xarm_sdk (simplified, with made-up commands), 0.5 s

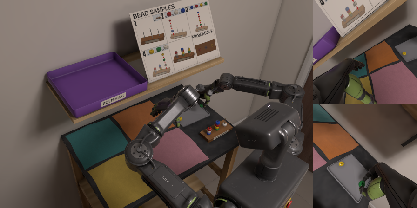R 539 -391 91, 0 0 -100, 100 0 0, 7, tips 15 32 124, 15 63 126, 7 45 63, -10 42 56, -22 42 51. L 488 -62 234, 0 0 -100, -100 0 0, 96, tips 15 12 123, 21 -106 124, 4 -106 125, -13 -107 122, -28 -104 102. Base. Camera -127 656 1119, 53 -55 -65, -71 -70 2
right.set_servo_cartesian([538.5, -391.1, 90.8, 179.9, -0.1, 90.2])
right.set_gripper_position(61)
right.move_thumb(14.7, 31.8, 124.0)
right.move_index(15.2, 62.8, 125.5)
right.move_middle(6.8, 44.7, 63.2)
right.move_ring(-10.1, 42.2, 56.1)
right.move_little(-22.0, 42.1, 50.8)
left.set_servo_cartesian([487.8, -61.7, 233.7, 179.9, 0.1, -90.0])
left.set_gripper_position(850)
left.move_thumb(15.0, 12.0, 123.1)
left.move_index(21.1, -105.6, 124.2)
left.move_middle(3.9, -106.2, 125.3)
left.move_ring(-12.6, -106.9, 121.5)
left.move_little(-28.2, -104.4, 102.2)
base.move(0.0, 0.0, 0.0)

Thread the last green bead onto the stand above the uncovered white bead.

right.set_servo_cartesian([454.0, -398.7, 97.8, 180.3, -0.2, 90.2])
right.set_gripper_position(0)
right.move_thumb(16.1, 42.3, 121.2)
right.move_index(17.1, 50.1, 121.8)
right.move_middle(6.7, 44.7, 63.1)
right.move_ring(-10.6, 41.7, 56.7)
right.move_little(-21.3, 41.3, 51.3)
left.set_servo_cartesian([488.1, -61.7, 233.5, 179.9, 0.1, -90.0])
